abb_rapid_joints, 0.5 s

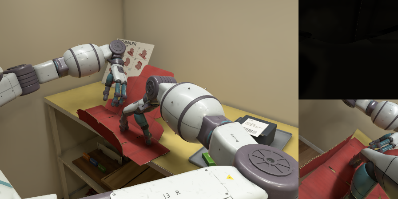R joints 123 29 -84 100 99 -58 -25, 706 109 871, 6 2 -100, -2 100 2, 119, tips 23 -9 152, 30 130 153, 6 130 155. L joints 121 44 -73 61 124 -112 -62, 765 342 928, -43 5 -90, 13 99 -1, 63, tips 22 -16 153, 30 -100 155, 6 -99 155. Torso joints 273. Base. Camera 141 -510 1377, 66 64 -40, 70 -72 0
T_ROB_R: MoveAbsJ [123.1,29.1,-84.5,99.7,99.2,-57.9,-24.5], vmax, fine, tool0;
T_ROB_R: g_MoveTo 118.5;
T_ROB_R: Set_thumb [22.6,-8.7,151.7];
T_ROB_R: Set_index [30.3,130.0,153.1];
T_ROB_R: Set_middle [6.1,130.4,154.7];
T_ROB_L: MoveAbsJ [120.6,44.4,-73.2,60.8,124.3,-112.0,-61.5], vmax, fine, tool0;
T_ROB_L: g_MoveTo 62.9;
T_ROB_L: Set_thumb [21.6,-16.2,153.4];
T_ROB_L: Set_index [29.7,-99.7,154.7];
T_ROB_L: Set_middle [5.8,-99.3,154.5];
Set_torso [273.4];
Set_base [0.0,0.0,0.0];

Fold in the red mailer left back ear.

T_ROB_R: MoveAbsJ [123.1,28.4,-85.4,99.1,98.8,-58.7,-24.2], vmax, fine, tool0;
T_ROB_R: g_MoveTo 119.0;
T_ROB_R: Set_thumb [25.5,-8.7,151.7];
T_ROB_R: Set_middle [6.8,133.3,155.3];
T_ROB_L: MoveAbsJ [119.3,44.8,-74.4,61.8,124.4,-109.4,-62.7], vmax, fine, tool0;
T_ROB_L: g_MoveTo 46.8;
T_ROB_L: Set_thumb [21.7,-23.4,153.4];
T_ROB_L: Set_index [29.7,-89.4,154.8];
T_ROB_L: Set_middle [5.8,-89.5,154.5];
Set_base [0.1,0.1,0.0];
